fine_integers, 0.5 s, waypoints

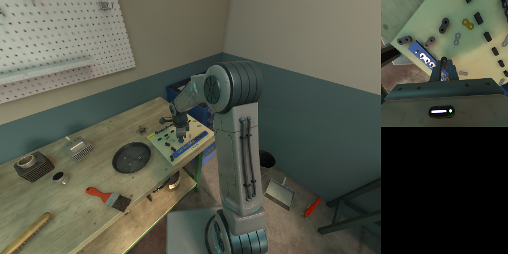R 508 138 59, 1 0 -100, 100 2 1, 14. Base. Camera 4 141 643, 71 -8 -70, -11 -99 0
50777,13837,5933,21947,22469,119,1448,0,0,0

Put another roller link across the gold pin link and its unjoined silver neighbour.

50664,8540,6387,15172,27470,29,0,-13,0,-1
